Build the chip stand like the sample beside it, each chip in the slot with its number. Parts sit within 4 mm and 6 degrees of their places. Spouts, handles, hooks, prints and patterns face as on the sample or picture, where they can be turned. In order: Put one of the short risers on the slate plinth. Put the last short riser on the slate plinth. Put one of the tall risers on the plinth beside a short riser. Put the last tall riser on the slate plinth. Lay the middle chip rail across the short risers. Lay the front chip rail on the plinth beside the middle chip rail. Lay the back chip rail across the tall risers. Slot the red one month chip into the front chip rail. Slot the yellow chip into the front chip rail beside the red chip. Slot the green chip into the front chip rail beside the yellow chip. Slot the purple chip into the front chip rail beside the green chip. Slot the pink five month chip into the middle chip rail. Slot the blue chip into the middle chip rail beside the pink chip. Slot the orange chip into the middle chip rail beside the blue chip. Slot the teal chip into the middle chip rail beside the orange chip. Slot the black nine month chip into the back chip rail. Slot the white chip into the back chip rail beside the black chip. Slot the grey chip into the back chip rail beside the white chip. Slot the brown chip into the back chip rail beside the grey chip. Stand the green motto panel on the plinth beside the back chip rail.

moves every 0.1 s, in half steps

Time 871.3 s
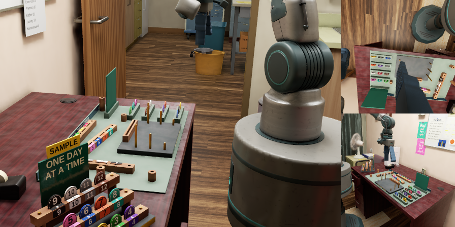C520 R529575625501600499470500405090e564469546

R500498497
B501497500
B502490500
B504479500
R504498502 B505468500
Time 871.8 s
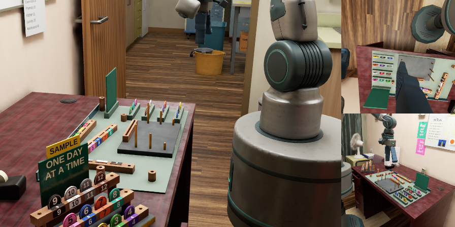C520 R529574630501600500470500405090e564469551

B507457501
B509449501
B511441501
B512436500
B512431500
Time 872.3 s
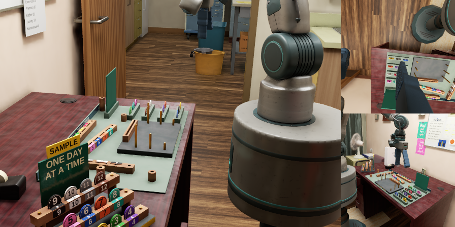C520 R533575659501600499470500405090e568469577

B512429500
B512429501
B512430501
B512433501
B511438500
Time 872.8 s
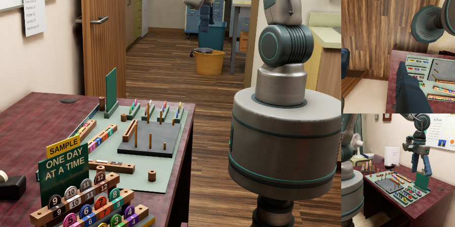C520 R538575694501600499470499405090e573469612

B510445500
B509453500
B507462501
B505472501
B503482500
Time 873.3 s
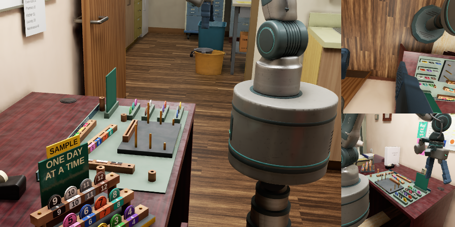C520 R540575715501600499470499404090e576469635

hold
hold
hold
hold
hold
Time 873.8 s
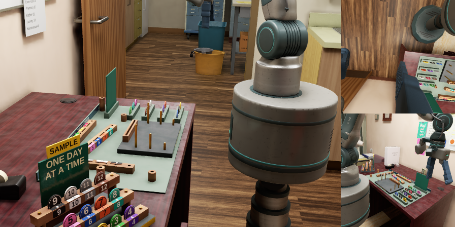C520 R541574715501600499470500405090e576469637

R491496489
R480494475
R461504455
R445518439
R433534428
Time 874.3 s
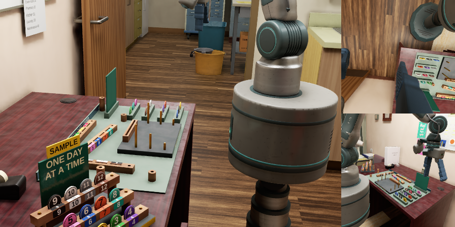C520 R531577706501600500470500405090e574468634

R431542425500500500460
R431548425498496501460
R432550426498488501460
R436550431500478503460
R441548434500468503481
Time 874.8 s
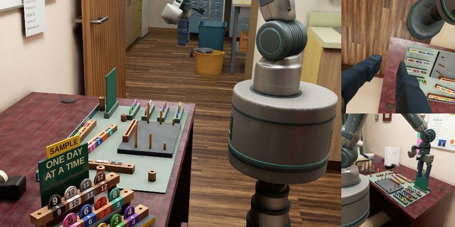C520 R514590688501600500480500402033e566469631

R448544442500462503500
R451540447498460501500
R454538450500460500500
R457538450501462502500
R458538452500462503500
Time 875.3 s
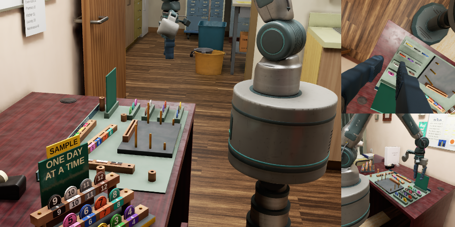C520 R502601676501600500515500401033e557472630

R456536453498460501500
R456538453498460501500
R456538453500462500500
R458540452501462502500
R454542450500462503500
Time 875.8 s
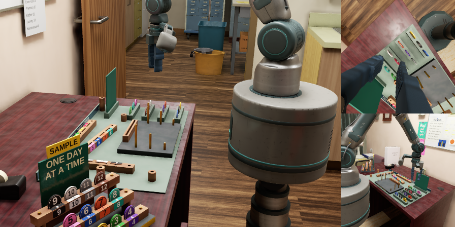C520 R490611664501600500548500412033e547476629

R451546447498462501500
R446550443498464501500
R441554437500472500500
R439560434500482503500
R437564432
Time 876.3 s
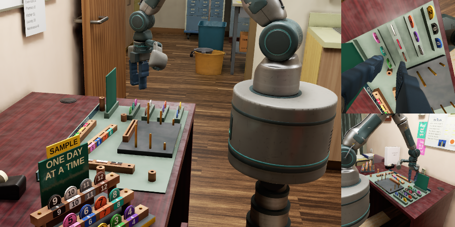C520 R476626649501600500568500427033e532485626

R440566436
R445566442
R455566451
R473554467
R487538484
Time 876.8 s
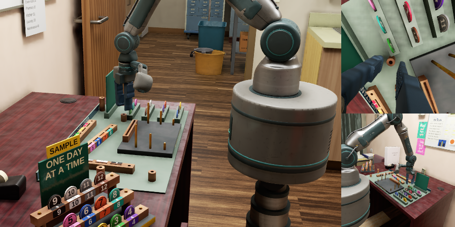C520 R464642637500600500568500426033e517498622

R497516497
R502504499500500500500
hold
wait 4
R503496500
hold
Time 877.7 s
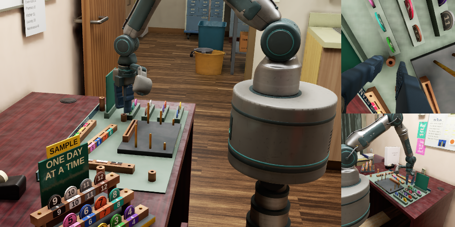C520 R464643637500600500568500426033e516500622

R503496500
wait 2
R500502503
R498508504
R497518503
R497526503
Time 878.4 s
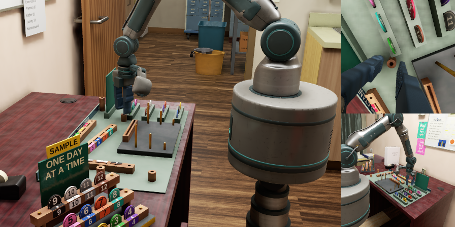C520 R464645637500600500568500426033e515501622

R497534503
R498534504
R500526503
R501516502
hold
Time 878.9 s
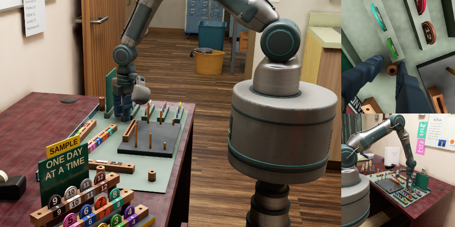C520 R463653638500600500568500426033e511507624

hold
R502498499
R502498499500500500467
hold
hold
